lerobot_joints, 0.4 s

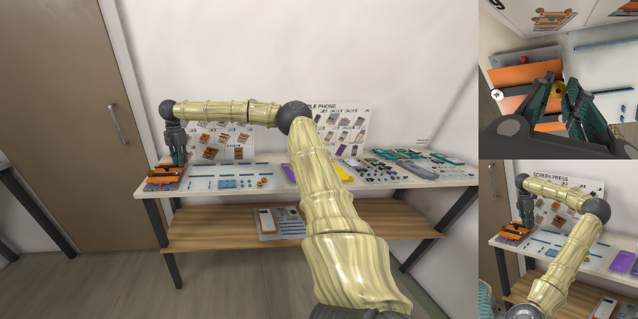R joints 118 37 69 85 -68 -88 -80, 833 -199 67, 0 0 -100, -84 -55 0, 23. Torso joints 408. Base. Head -35 28. Camera 125 -53 432, 72 -50 -48, -57 -82 0
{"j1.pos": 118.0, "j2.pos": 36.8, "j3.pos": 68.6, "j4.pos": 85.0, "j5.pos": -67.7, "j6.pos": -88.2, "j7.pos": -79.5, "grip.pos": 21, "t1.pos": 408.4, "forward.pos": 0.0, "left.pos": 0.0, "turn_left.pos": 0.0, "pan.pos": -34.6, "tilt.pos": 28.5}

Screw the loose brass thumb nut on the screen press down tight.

{"j1.pos": 121.2, "j2.pos": 35.6, "j3.pos": 63.4, "j4.pos": 85.2, "j5.pos": -64.8, "j6.pos": -85.5, "j7.pos": -32.5, "grip.pos": 14, "t1.pos": 408.4, "forward.pos": 0.0, "left.pos": 0.0, "turn_left.pos": 0.0, "pan.pos": -34.5, "tilt.pos": 28.4}
